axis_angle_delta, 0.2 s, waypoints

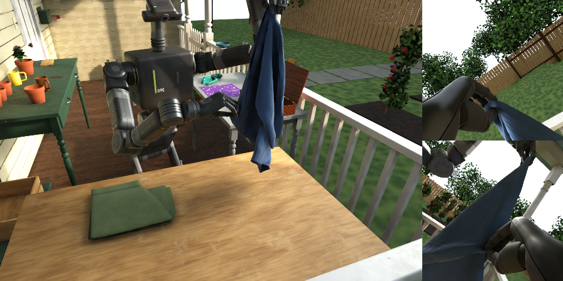R 539 16 366, 17 75 -64, 14 63 77, 0, tips 13 46 121, 21 55 125, 3 56 125, -12 50 122, -28 52 110. L 544 158 682, 60 -19 -78, -76 20 -62, 0, tips 15 -48 121, 23 -59 127, 5 -58 125, -13 -50 122, -28 -52 109. Base. Camera 1219 -529 756, -72 49 -50, 56 83 0

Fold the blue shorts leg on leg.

right position: 0.3 1.8 -1.2; rotation: 0.01 0.08 -1.00 1.6; thumb: 0.6 3.0 -1.8; index: -0.2 -2.2 -1.1; middle: 0.2 -1.1 -0.5; ring: 0.0 0.0 0.0; little: 0.0 0.0 0.0
left position: -0.1 -1.8 0.6; rotation: 0.47 -0.75 0.46 1.1; thumb: 0.5 -2.8 -1.7; index: -0.4 2.5 -1.2; middle: 0.0 1.1 -0.6; ring: 0.0 0.0 0.0; little: 0.0 0.0 0.0
